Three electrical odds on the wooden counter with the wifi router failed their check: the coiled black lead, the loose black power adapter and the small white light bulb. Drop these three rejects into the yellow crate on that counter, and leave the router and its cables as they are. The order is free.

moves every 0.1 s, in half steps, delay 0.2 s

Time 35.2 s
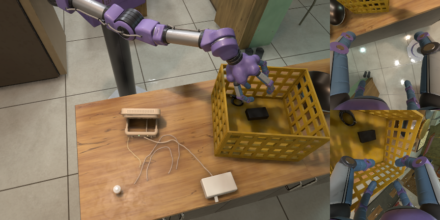C559 R599685386566573483547442434079t500451679i550500679m500549679r451500679 L558645535521593471426495433196t500610679i610500679m500390679r390500679

R407494435489498517500t500507498i490500497m500490497r510500497
R406508438490498515500t500516495i479500492m500479492r522500492
R404522442490498515500t500501500i497500499m500497499r503500499
R404532442488498514500t500494502i508500503m500508503r492500503
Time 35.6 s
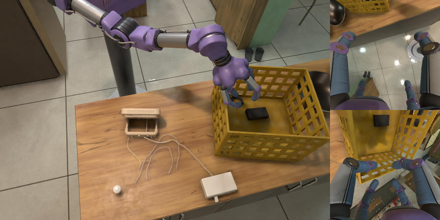C559 R581680372558578477554441440062t500459678i540500678m500540678r460500678 L558645535521593471426495433196t500610679i610500679m500390679r390500679

R406538446489498512500t500491504
R406542447491498513500i507500503m500507503
R406544447491498513500r497500501
R406546450489498512500
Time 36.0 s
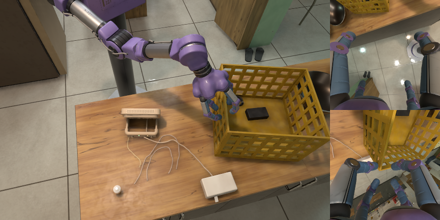C559 R560686360551581471561442446059t500460678i539500678m500538678r462500678 L558645535521593470426495433196t500610679i610500679m500390679r390500679

R407548453489498512500
R407546453491498513500
R407546453492498512500
R405546454492498512500
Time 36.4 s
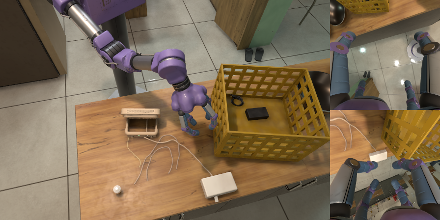C559 R540695350545582466566443451062t500459679i541500679m500540679r460500679 L558645535521593470426495433196t500610679i610500679m500390679r390500679

R404548455492498512500
R406546456490498511500
R406546456490498511500
R406546456491498513500
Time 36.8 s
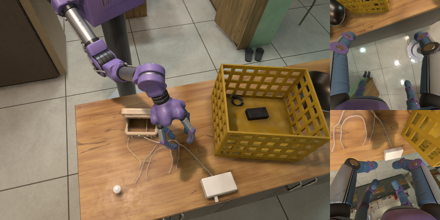C559 R520705340539584461572446456062t500459679i541500679m500540679r460500679 L558645535521593470426495433196t500610679i610500679m500390679r390500679

R403546457491500513500
R405546458492500512500
R404548460492498512500
R404548460492496512500
